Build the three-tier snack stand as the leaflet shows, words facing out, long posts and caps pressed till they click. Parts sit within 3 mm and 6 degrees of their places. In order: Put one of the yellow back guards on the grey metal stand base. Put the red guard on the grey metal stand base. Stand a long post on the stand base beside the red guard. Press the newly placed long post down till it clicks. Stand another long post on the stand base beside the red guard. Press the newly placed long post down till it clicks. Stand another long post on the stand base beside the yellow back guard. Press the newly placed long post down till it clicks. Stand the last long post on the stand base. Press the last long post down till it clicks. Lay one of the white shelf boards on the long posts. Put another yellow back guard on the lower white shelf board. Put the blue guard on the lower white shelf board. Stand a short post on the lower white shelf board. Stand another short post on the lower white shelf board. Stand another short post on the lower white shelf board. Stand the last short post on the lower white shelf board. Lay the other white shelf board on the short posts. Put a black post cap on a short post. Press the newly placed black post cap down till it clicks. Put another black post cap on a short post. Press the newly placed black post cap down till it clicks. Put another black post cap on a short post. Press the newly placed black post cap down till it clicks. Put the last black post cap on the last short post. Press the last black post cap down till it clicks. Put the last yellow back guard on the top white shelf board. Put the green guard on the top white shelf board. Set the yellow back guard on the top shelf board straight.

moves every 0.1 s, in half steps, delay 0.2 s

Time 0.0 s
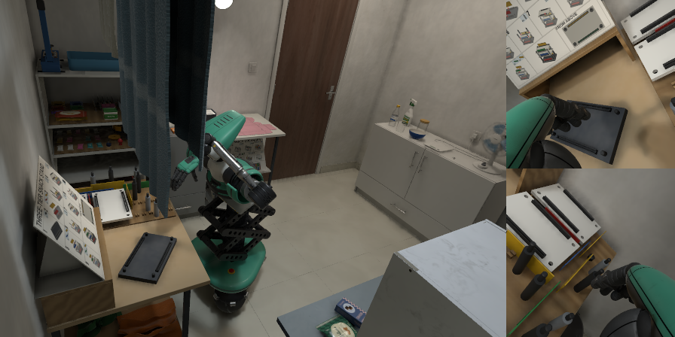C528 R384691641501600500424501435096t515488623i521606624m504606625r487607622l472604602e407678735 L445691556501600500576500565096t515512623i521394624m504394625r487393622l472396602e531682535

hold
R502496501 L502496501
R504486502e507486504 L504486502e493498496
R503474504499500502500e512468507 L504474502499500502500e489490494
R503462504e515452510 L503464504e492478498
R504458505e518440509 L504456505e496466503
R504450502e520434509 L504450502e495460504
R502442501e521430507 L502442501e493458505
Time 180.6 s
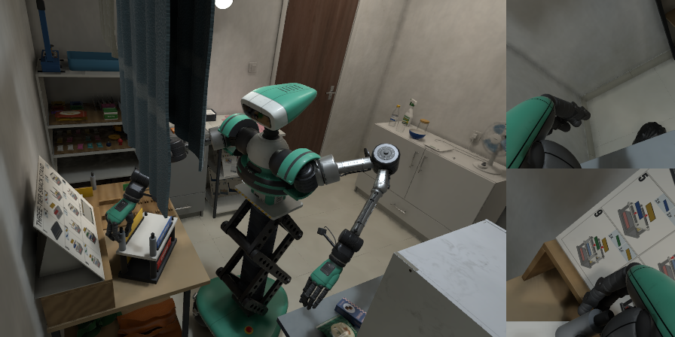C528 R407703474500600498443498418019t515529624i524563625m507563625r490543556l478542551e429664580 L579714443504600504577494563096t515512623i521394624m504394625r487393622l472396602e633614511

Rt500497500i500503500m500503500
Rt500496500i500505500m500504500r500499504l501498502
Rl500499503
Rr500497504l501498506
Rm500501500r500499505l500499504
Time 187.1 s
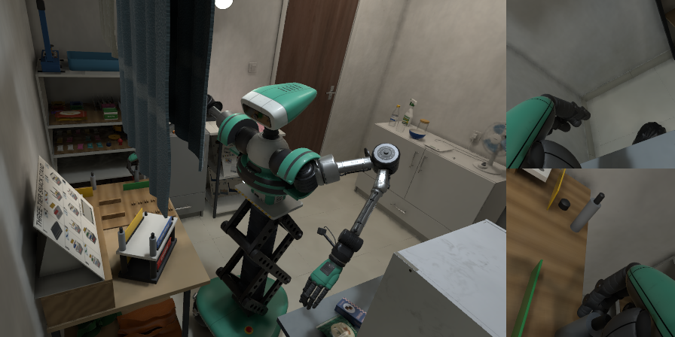C528 R366731635501600500402501482018t515528625i524560626m507562626r490540566l479540559e455633662 L579714443504600504577494563096t515512623i521394624m504394625r487393622l472396602e633613510

R500460500i498493498m499495498r500500497l501500498
R500484500t502510498r500500497l501500498
Rl500500498
Rr500500497l500500498
R500498496
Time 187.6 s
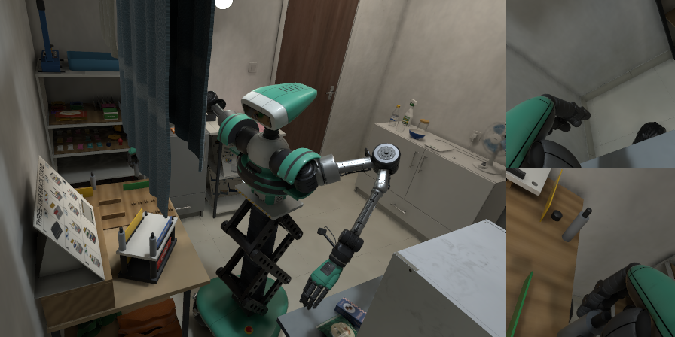C528 R367723635501600500402501482017t514529625i524560626m506562625r490540561l479540555e458630663 L579714443504600504577494563096t515512623i521394624m504394625r487393622l472396602e633613510

R511492474498500499500r500501497l500501498
R522484450e511496506
R531476424t502511497l500501498
R537470409497500501500t503512497r500501499
R542468400t503513496i499492497l500501499
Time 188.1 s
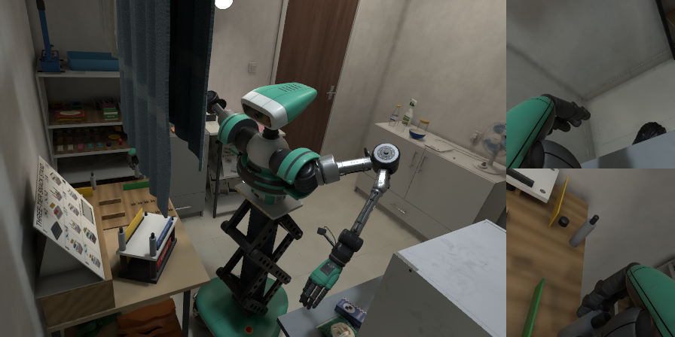C528 R370720626501600500402501482017t514529625i524560626m506561625r490541558l478541552e460629664 L579714443504600504577494563096t515512623i521394624m504394625r487393622l472396602e633613510

R543468398t502514496i499491497m500495498r499501499
R541468397498500499500r499501499
R540470399i498491497
R540468399498500499500r500501499
R543468398497500501500
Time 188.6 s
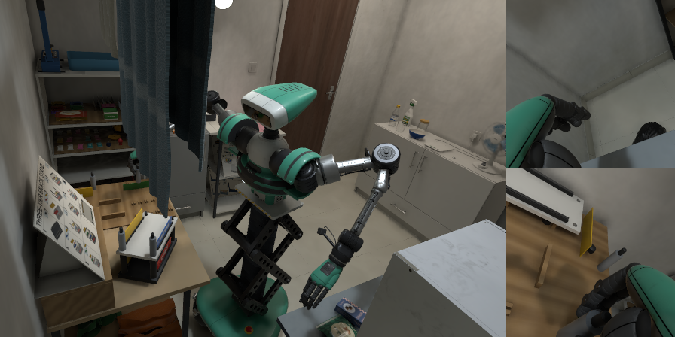C528 R380713603501600498402500482016t515529625i525560626m506561625r490542556l478542551e460629664 L579714443504600504577494563096t515512623i521394624m504394625r487393622l472396602e633613510

R543468398
R543470398496500498500
R542470400
R540470399
R540470399498498499500
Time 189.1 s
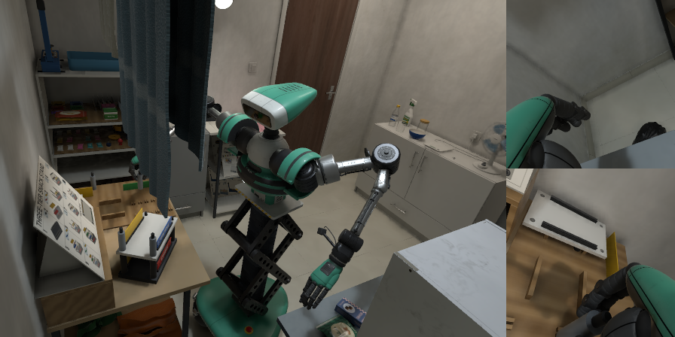C528 R392704574501600496402500482016t515529625i524560626m506561625r490543556l478542551e450638658 L579714443504600504577494563096t515512623i521394624m504394625r487393622l472396602e633613510

R543470398
R543468398497500501500
R543468398497500501500e443552416
R541468397e445542407
R539470401498500499500
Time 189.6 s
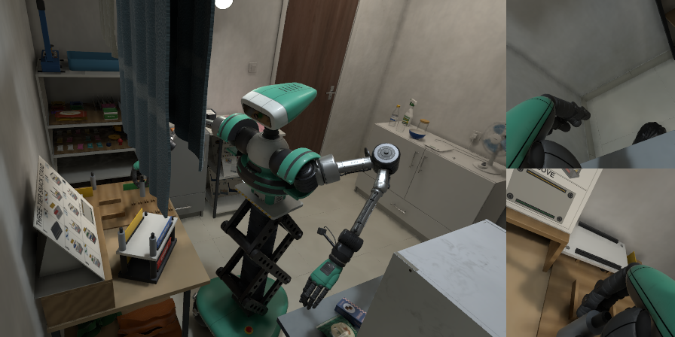C528 R403696549501600494402500482016t515529625i524560626m506561625r490543556l478542551e436652642 L579714443504600504577494563096t515512623i521394624m504394625r487393622l472396602e633613510

R537482409
R534496423498500499500
R522520450
R509536478t503513496i498490496
R502530496
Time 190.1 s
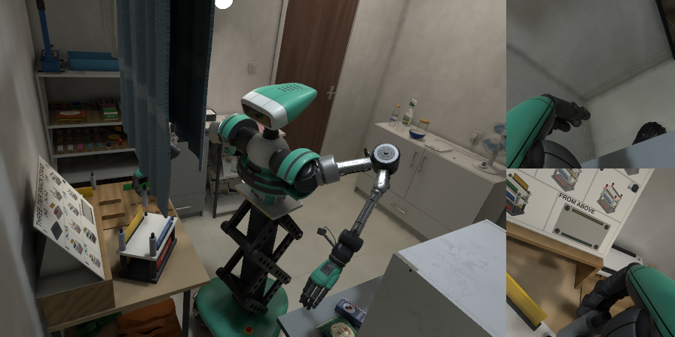C528 R411692529502600493402500482016t515529625i524560626m506561625r490543556l478542551e428659623 L579714443504600504577494563096t515512623i521394624m504394625r487393622l472396602e633613511

hold
hold
hold
R501502498502500501500
R501504498504498500500
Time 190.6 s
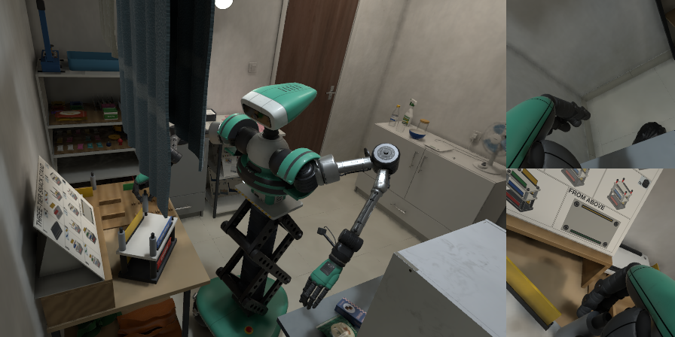C528 R412697527501600493402500482017t515529624i524560625m506561625r490543556l478542551e428661620 L579714443504600504577494563096t515512623i521394624m504394625r487393622l472396602e633613511

R501508498504498500500
R500512500
R502516501
R500516500
R500518500
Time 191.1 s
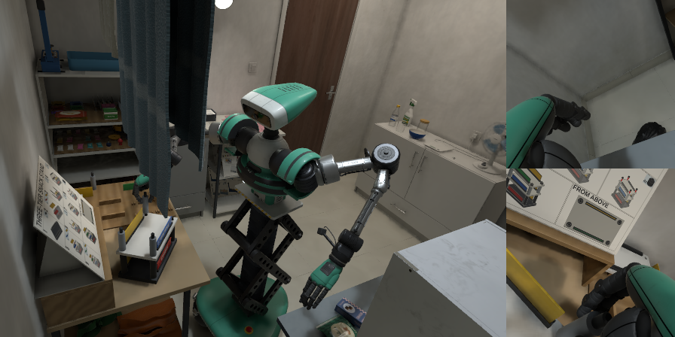C528 R412699527501600495402500481017t515529624i524560625m506561625r490543556l478542551e428662619 L579714443504600504577494563096t515512623i521394624m504394625r487393622l472396602e633613511

R500520500
R500514500t502514497m500497499
hold
hold
R500502500
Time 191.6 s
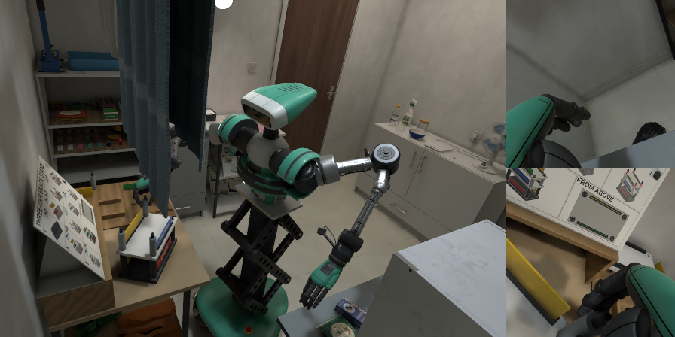C528 R412703527501600495402500481017t515529625i524559625m506561625r490543556l478542551e428663620 L579714443504600504577494563096t515512623i521394624m504394625r487393622l472396602e633613511

Rt502511498i498493498
Rt501504499i499498499m500499499
Rt500499500i500501500m500501500
Rt500499500m500501500
Rt500498500i500501500m500502500
Rt500498500i500502500m500503500
Rt500495500i500508500m500506500r500499501l500499501
Ri500508499m500506500r500497503l500500503
Rt500499499i500506499r500498506l501498505
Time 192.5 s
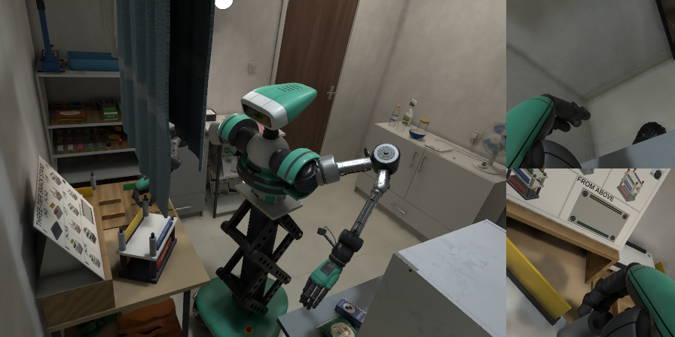C528 R412703527501600495402500481022t515526625i524562626m506564625r490543556l478542551e428664620 L579714443504600504577494563096t515512623i521394624m504394625r487393622l472396602e633613511

Ri500502500r500500505l500499503
Rr500500503l501498503
R502500501r500500502l501499503
R504496502r500500502
R504476502r500500502
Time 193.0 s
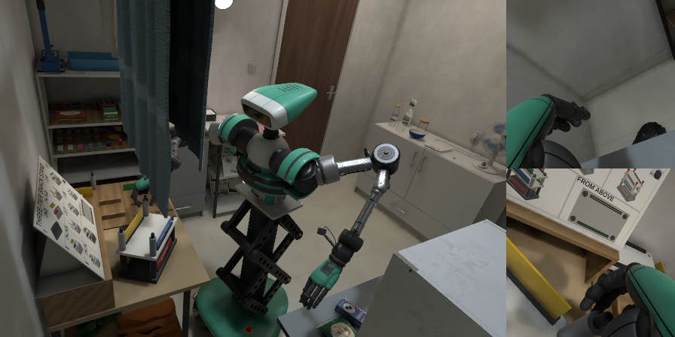C528 R412703527501600495402500481031t515523624i524570625m506570625r490541562l478540556e428664620 L579714443504600504577494563096t515512623i521394624m504394625r487393622l472396602e633613511

R502454501r500500502l500500502e494480494
R500442500r500500502
R500440500l500500501
R500448500
R500456500
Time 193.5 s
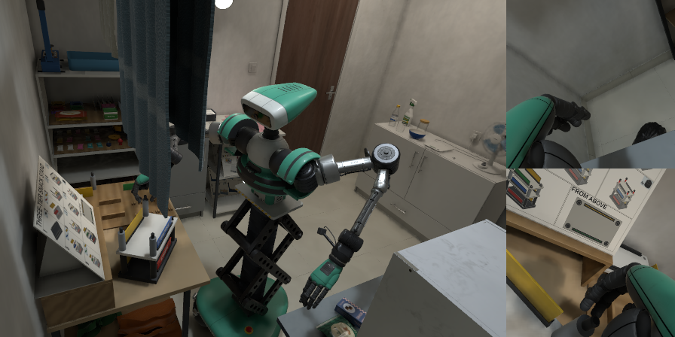C528 R413694527501600495402500481031t515524624i524570625m506570625r490540566l479539560e427660619 L579714443504600504577494563096t515512623i521394624m504394625r487393622l472396602e633613510

R498462499
R500466500
R500478500
hold
hold
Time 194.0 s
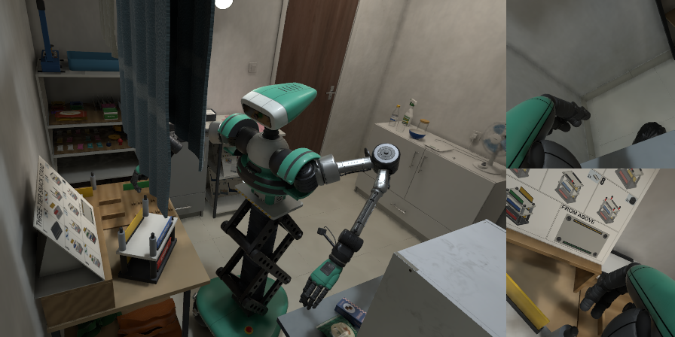C528 R413684527501600495402500481031t515524624i524570625m506570625r490540566l479539560e426657617 L579714443504600504577494563096t515512623i521394624m504394625r487393622l472396602e633613510

hold
B500497501
B501488502
B502474504
B502462505
B502453507
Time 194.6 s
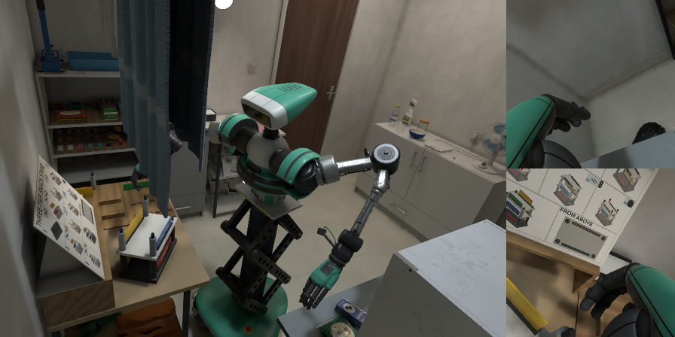C528 R412683528501600496402500481031t515524624i524570625m506570625r490540566l479539560e424657618 L578715444504600504577494563096t515512623i521394624m504394625r487393622l472396602e632613512

B503449508
B503448508
B502452507
B502460506
B502471504
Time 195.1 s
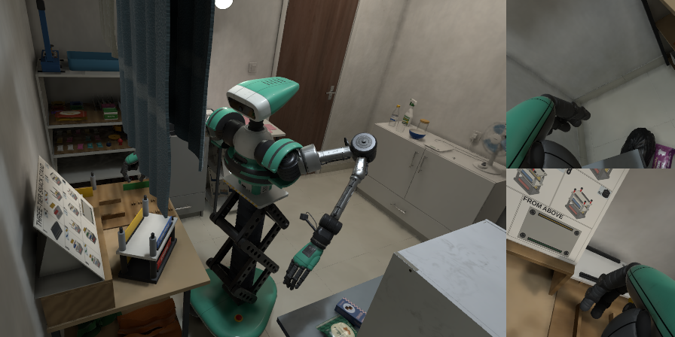C528 R395684545501600495402500478031t515524624i524570625m506570625r490540566l479539560e404657636 L563714465504600504575494565096t515512623i521394624m504394625r487393622l472396602e614613535

B501485502
hold
hold
hold
hold
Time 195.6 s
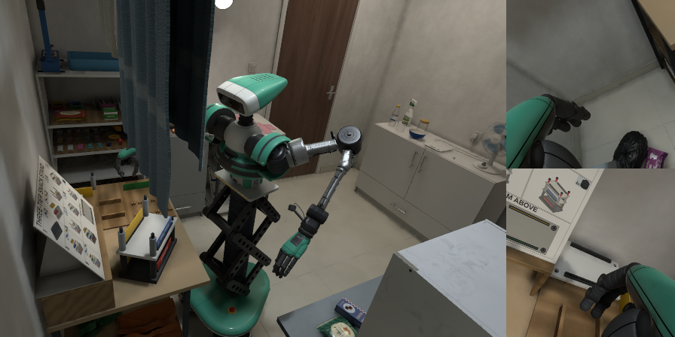C528 R388684551502600495403501477031t515524624i524570625m506570625r490540566l479539560e398657640 L557714473504600504575494566096t515512623i521394624m504394625r487393622l472396602e609613542

hold
hold
hold
hold
R482510517500496500500t500498500i500502500m500502500
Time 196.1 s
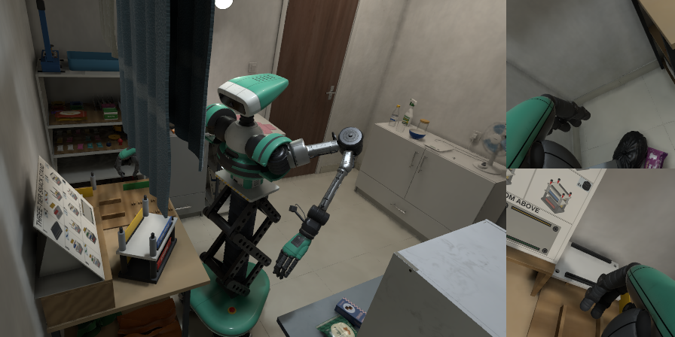C528 R388684550501600495403500477031t515524624i524570625m506570625r490540566l479539560e398657640 L557714472504600504575494566096t515512623i521394624m504394625r487393622l472396602e609613542

R456522540500492500500
R432534559502488501500
R424538566502484501500
R421540569502484501500
R423540568502484501500
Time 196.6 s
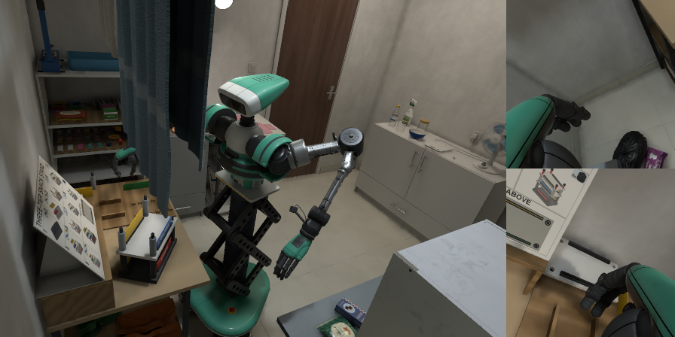C528 R379689558501600497404500471035t515522624i524572625m506571625r490540566l479539560e402656654 L558714472504600504575494566096t515512623i521394624m504394625r487393622l472396602e609613542

R421538569502484501500
R421540569500484500500
R420540571499484502500
R422540570501484503500
R422540570502484501500
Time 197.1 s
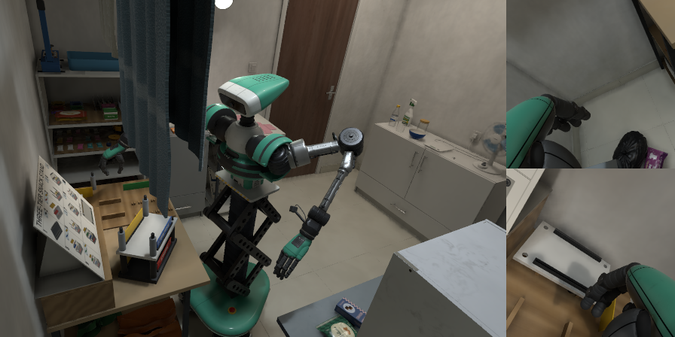C528 R361698573502600498409501459035t515522624i524572625m506572625r490540566l479539560e408651667 L558714472504600504575494566096t515512623i521394624m504394625r487393622l472396602e609613542

R421540569502486501500
R421540569501486503500
R422540570501484503500
R422540570502484501500
R423540568502484501500
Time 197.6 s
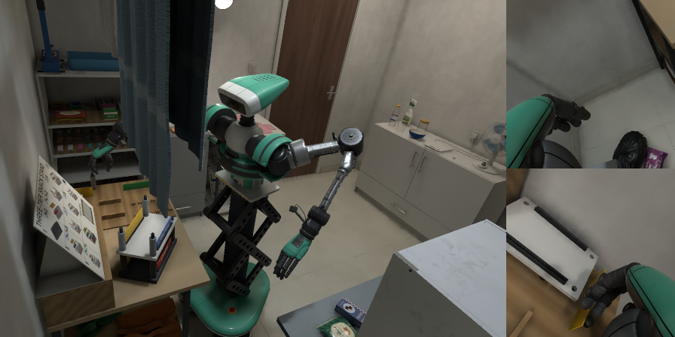C528 R340709591501600499416501446035t515522624i524572625m506572625r490540566l479539560e411649672 L558714472504600504575494566096t515512623i521394624m504394625r487393622l472396602e609613542

R431536558502486501500
R445528548501488503500
R468516526
hold
R500500500
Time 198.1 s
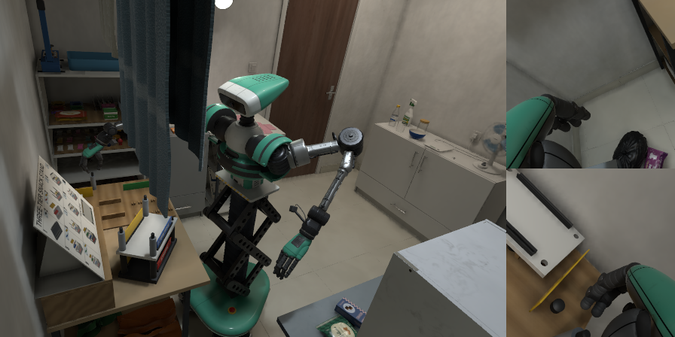C528 R321719607501600500424501435035t515522624i524572625m506572625r490540566l479539560e409654667 L558714472504600504575494566096t515512623i521394624m504394625r487393622l472396602e609613542

hold
hold
hold
R498518504501500498500e495502493
R496538507e494506490
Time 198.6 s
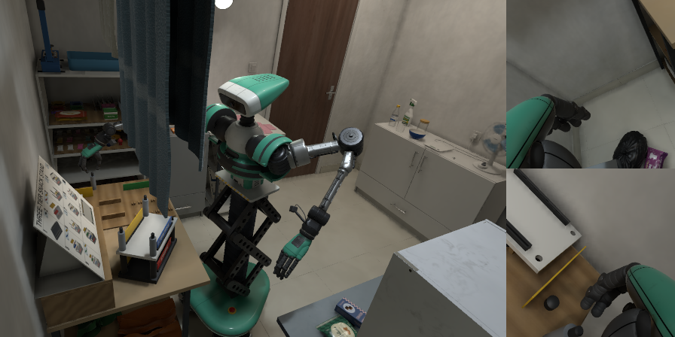C528 R320719608500600500424500435035t515522624i524572625m506572625r490540566l479539560e409654667 L558714472504600504575494566096t515512623i521394624m504394625r487393622l472396602e609613542

R495554504
R499558502t500502500i500497500m500498500
R500552500t500505500i500495500m500495500
R500540500i500495500
R500522500t500504500i500495500m500495500
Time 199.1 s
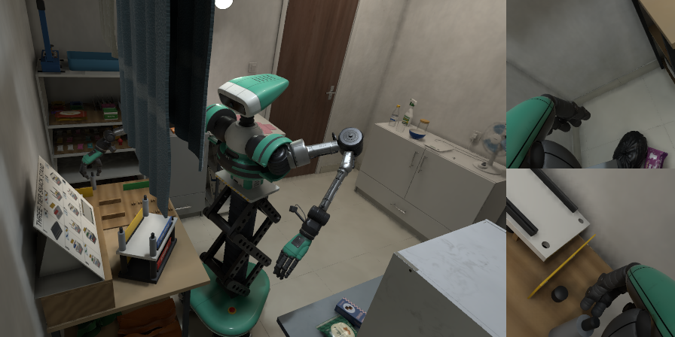C528 R320732608501600500424501435030t515524624i524569625m506569625r490540566l479539560e407658664 L558714472504600504575494566096t515512623i521394624m504394625r487393622l472396602e609614542

Rt500503500i500495500m500495500
Rt500503500i500495500m500495500
Rt500503500i500495500m500495500
Rt500499500i500499500m500495500
R500496500t500502499i499499499m500499499
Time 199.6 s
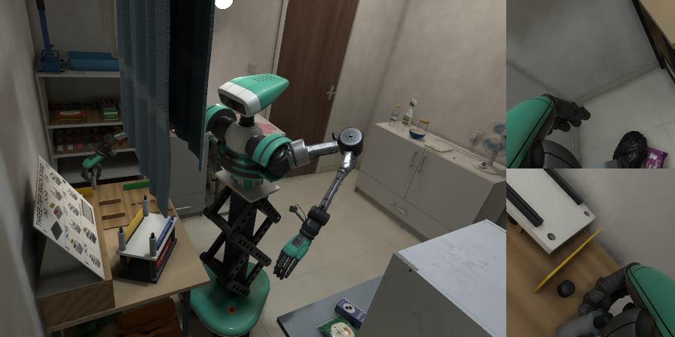C528 R320735608501600500424501435020t515528624i524563626m506563625r490540566l479539560e407659663 L558714472504600504575494566096t515512623i521394624m504394625r487393622l472396602e609614542

R500482500t501508499i499497499m500499499r500500498l500500498
R500462500t501510498i499496499m500499499r500500497l501500497
R500446500t501508498m500497499r500500497
R500442500t500508498i499494498m500495498r500500497l501501497
R500460500r500500497
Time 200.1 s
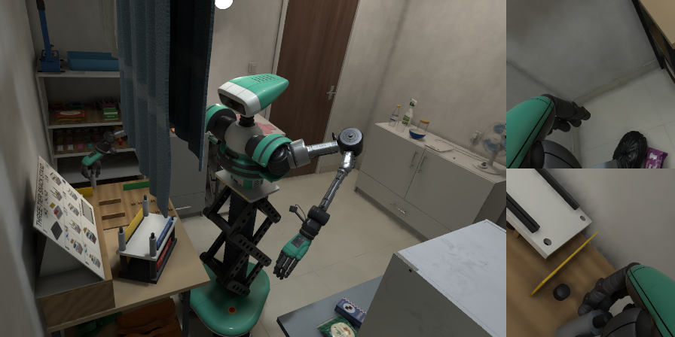C528 R320728608501600500424501435018t515529624i524562626m506562625r490540563l479539557e408657665 L558714472504600504575494566096t515512623i521394624m504394625r487393622l472396602e609614542

Rr500500497l500500498
Rt501509498r500500497l500500498
Rl500500498
R501496498t501510498r500501497l500501498
R510478494l500501498
R521458486500498500500
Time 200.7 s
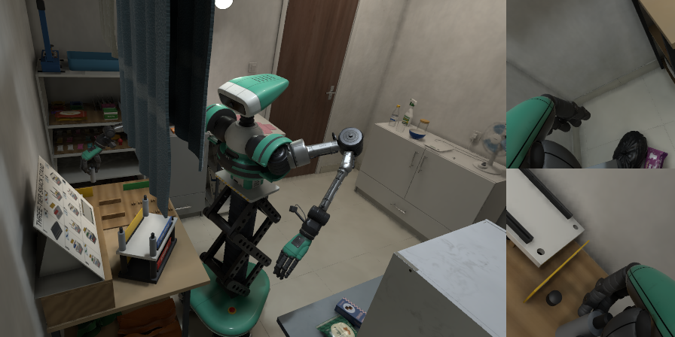C528 R320723608501600500424501435017t515529624i523561625m507561625r490540559l479540554e408655666 L558714472504600504575494566096t515512623i521394624m504394625r487393622l472396602e609614542

R541454470500496500500r500501499l500501499
R562464456498496499500t501511497
R580476443501494498500t501512497i499493498m499495498r499501499
R587480438501494498500r499501499
R591480435501494498500
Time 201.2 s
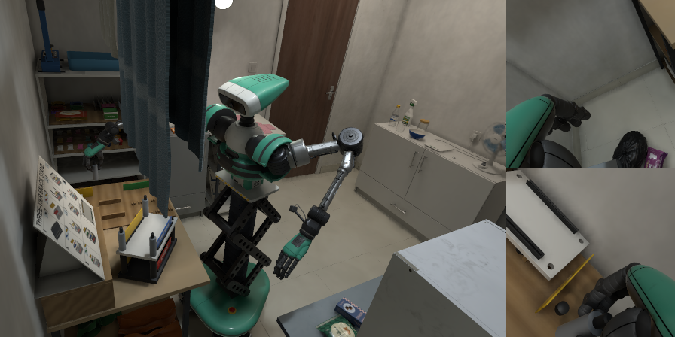C528 R328715603501600500425501434017t515529624i523561625m507561625r490542557l478541551e410651671 L558714472504600504575494566096t515512623i521394624m504394625r487393622l472396602e609614542

R591478435498494499500
R591478435498494499500
R592480433501494498500
R591480435501494498500
R592478433501494498500
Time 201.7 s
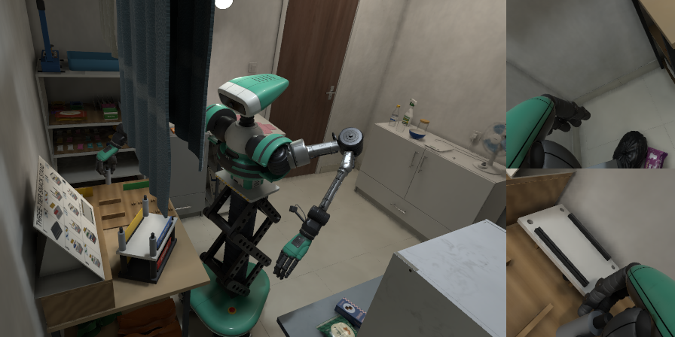C528 R351710587501600500429501430017t515529624i524561625m506561625r490542556l478541551e413647675 L558714472504600504575494566096t515512623i521394624m504394625r487393622l472396602e609614542

R591478435501494498500
R591480435501494498500
R589480434498494499500e480520469
R591480435498494499500e476518460
R591478435501494498500
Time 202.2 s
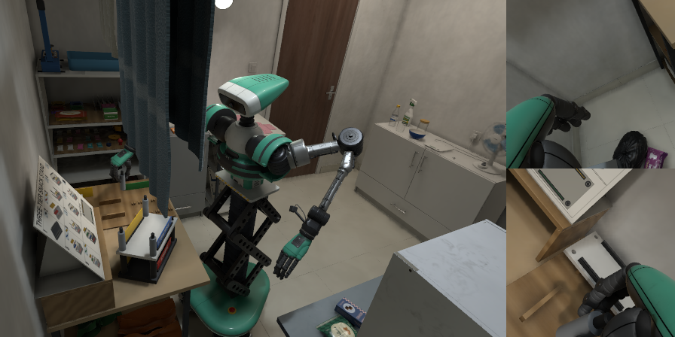C528 R377704569501600501432502426017t515529624i524561625m506561625r490542556l478541551e410651670 L558714472504600504575494566096t515512623i521394624m504394625r487393622l472396602e609613542

R591480435501494498500
R592478433501494498500
R592480433500494500500
R591478435500494500500
R591480435500494500500
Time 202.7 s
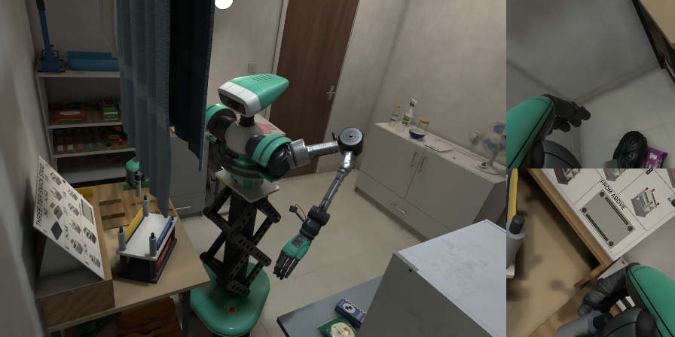C528 R400698553502600502436502423017t515529624i524561625m506561625r490542556l478541551e402659654 L558714472504600504575494566096t515512623i521394624m504394625r487393622l472396602e609613542

R591480435501494498500
R591480435501494498500e488518390
R591478435500494500500e496510387
R591480435500494500500e503508386
R584490440498494499500
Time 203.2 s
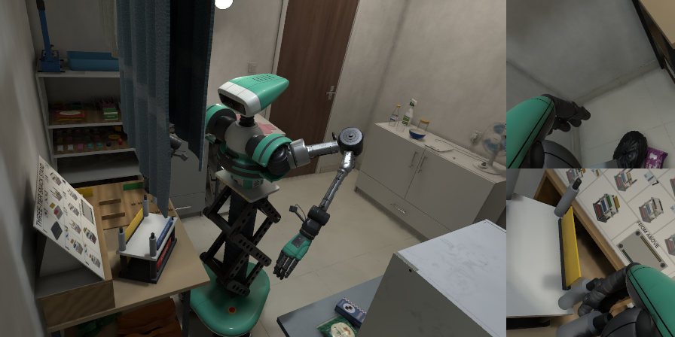C528 R424693537502600502440503420017t514529624i524561625m506561625r490542556l478541551e399665627 L558714472504600504575494566096t515512623i521394624m504394625r487393622l472396602e609613542

R572504450498494499500
R544524469
R519538485500498500500
R504530497
hold
